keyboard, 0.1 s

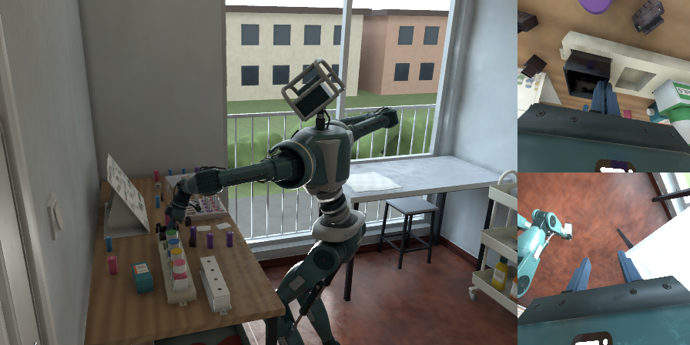R 391 680 2185, 0 100 0, 19 0 98, 50. L -363 789 1565, -40 91 -12, 29 0 -96, 2. Base. Camera 853, 0 32 95, 100 -1 0

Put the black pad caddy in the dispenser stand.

L> f3 x2
